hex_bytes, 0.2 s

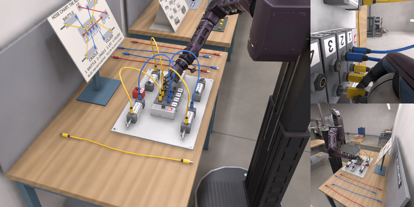R 42 883 1201, -74 68 -4, -5 -12 -99, 2, tips 10 29 104, 13 48 105, 5 38 53, -8 36 47, -18 35 42. Base. Camera 1839, 0 64 77, 100 1 0

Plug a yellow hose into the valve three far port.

800800800800800800FFF800800800800800800800800800800800800800800800800800800
